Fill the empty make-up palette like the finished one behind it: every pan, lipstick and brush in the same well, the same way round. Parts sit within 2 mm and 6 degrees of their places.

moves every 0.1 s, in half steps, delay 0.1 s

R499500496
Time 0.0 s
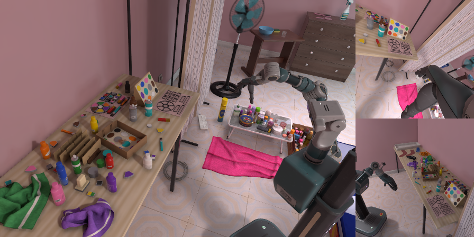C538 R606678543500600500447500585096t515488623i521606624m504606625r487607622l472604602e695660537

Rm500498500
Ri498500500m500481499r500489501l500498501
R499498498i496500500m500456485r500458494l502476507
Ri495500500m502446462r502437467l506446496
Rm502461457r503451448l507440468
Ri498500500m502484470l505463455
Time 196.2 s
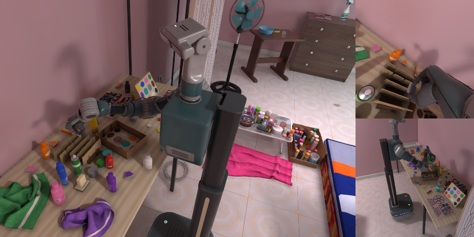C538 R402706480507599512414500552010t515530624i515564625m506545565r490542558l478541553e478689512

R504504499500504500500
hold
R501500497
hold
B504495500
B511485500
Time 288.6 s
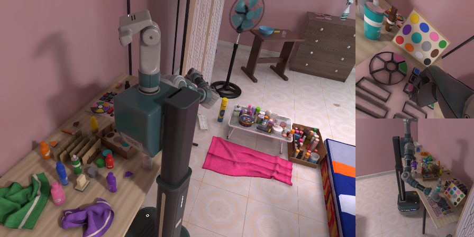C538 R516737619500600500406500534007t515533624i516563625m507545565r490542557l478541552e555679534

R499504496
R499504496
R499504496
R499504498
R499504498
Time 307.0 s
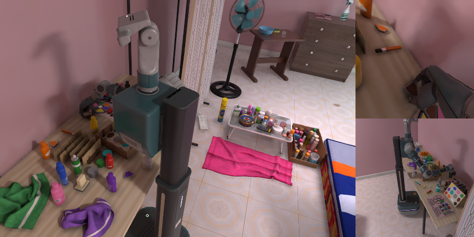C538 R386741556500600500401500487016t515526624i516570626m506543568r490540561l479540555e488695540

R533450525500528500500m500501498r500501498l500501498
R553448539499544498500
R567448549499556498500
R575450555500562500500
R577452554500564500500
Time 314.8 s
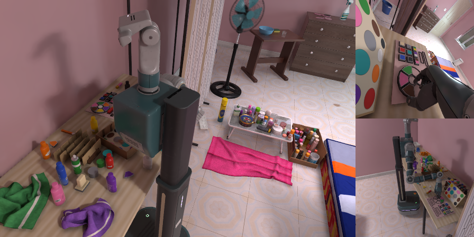C538 R493734594500600500577500564025t515519625i515575626m506543574r490541566l479539559e538701525

R479434492500480500500
R465420489500468500500
R453412484500456500500e509466535
R441416482500446500500e510464537
R434430478501438502500e506468532
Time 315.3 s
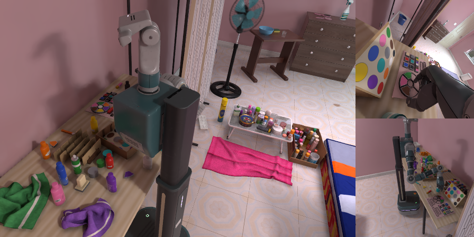C538 R485715592501600500557500582027t515518625i515576626m506543574r490541566l479539559e539695531

R427454476499434503500e505476522
R427476476500434500500
R429490475500434500500
R429494475501434502500
R428502473499434503500
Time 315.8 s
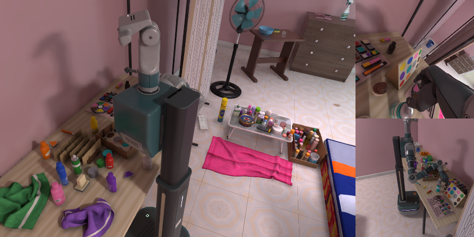C538 R467707586501600500504500600027t515518625i515576626m506543574r490541566l479539559e540689537

R426508474499434503500
R425514472499434503500
R425516470501434502500
R425518470501436502500
R424518468499436503500
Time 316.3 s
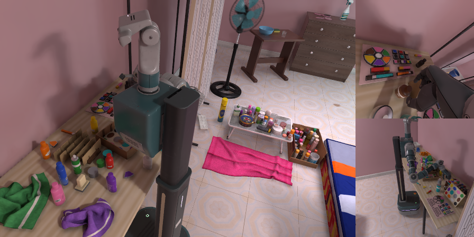C538 R448710580501600500448500585027t515518625i515576626m506543574r490541566l479539559e538687540

R424518466499434503500
R420518463499434503500
R420518461501434502500
R418518458501434502500
R417520454499434503500
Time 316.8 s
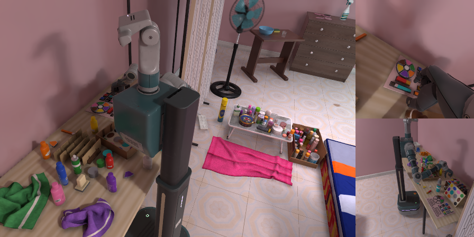C538 R428714572501600501410501543027t515518625i515576626m506543574r490541566l479539559e529686545

R413520449499434503500
R412520443499434503500
R410520437501436502500
R412518430501440502500
R414518425501442502500
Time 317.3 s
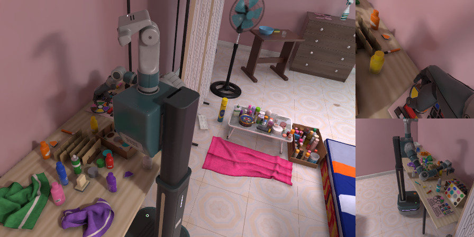C538 R406720558500600500401500487027t515518625i515576626m506543574r490541566l479539559e509689547

R417518422500448500500
R421518421500452500500
R424516416501458502500
R427516413501464502500
R430516409500470500500
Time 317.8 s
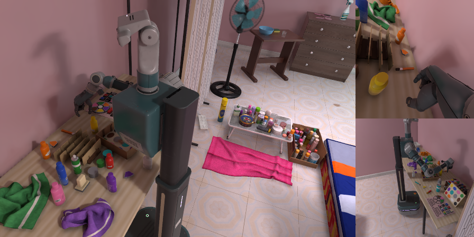C538 R385725538500600500415500447027t515518625i515576626m506543574r490541566l479539559e485691542

R434514408500474500500
R437514405501478502500
R441514404501482502500
R444514407501486502500
R449514411500488500500
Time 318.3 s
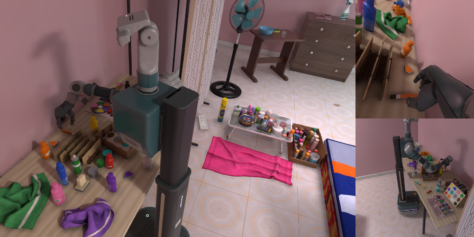C538 R368729515500600500428500430027t515518625i515576626m506543574r490541566l479539559e465691532

R455512422500490500500
R463512432500492500500
R473518450
R482522464501496502500
R491524480
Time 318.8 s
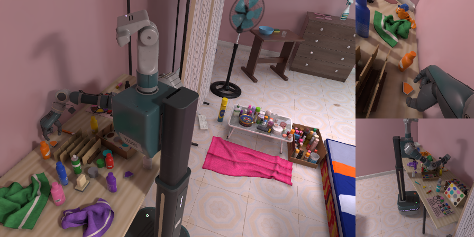C538 R358733498501600500433500426027t515518625i515576626m506543574r490541566l479539559e453690521

R496518489
R501510496
hold
R502500499
hold
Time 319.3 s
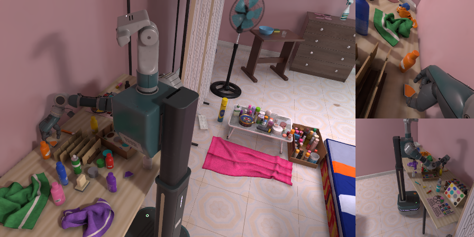C538 R357736496500600500434500425027t515518625i515576626m506543574r490541566l479539559e452690519

R502500499500502500500
R502502499500506500500
R502506499500508500500
R502510499
R501512497
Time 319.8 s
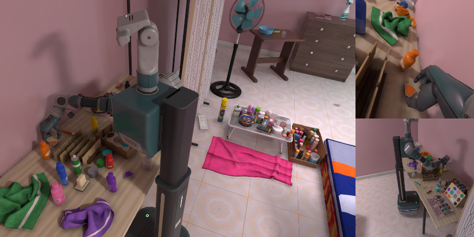C538 R357737497500600500431500427027t515518625i515576626m506543574r490541566l479539559e453691519

R501512497
R501512497
R501512497
R501512497
R501510497
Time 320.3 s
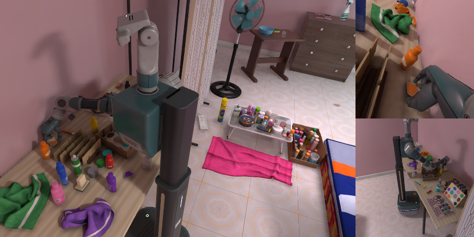C538 R358741497500600500431500427027t515518625i515576626m506543574r490541566l479539559e453692518

R501510497
R501510497
R501500497
hold
hold
